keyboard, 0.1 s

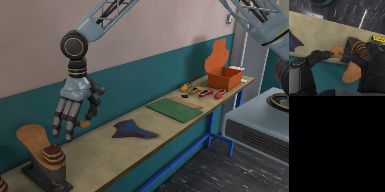R -213 438 781, 0 100 -1, -51 0 -86, 35, tips 0 -31 158, 30 94 176, 0 27 160, -30 95 177. Camera 1468, 1 39 92, 100 -1 0

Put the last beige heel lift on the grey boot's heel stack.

> a15 s16 e2 x14
